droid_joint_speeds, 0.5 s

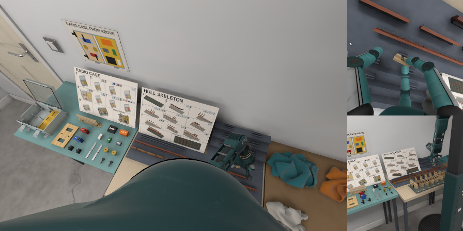R joints 33 14 72 -39 -78 -99, 379 -270 866, 1 1 -100, 31 95 1, 39, tips 0 -63 152, 9 5 154, -8 5 153. Torso joints 835. Base. Camera 98 12 1716, 52 9 -85, 16 -99 0

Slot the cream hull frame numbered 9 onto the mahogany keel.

[0.19, -0.03, 0.18, 0.23, -0.81, 1.23, 0.84, 0.000, 0.000, 0.000, 0.000, 0.000, 0.000, 0.000, 0.000, 0.000, 0.000, 0.000, 0.000, 0.000]
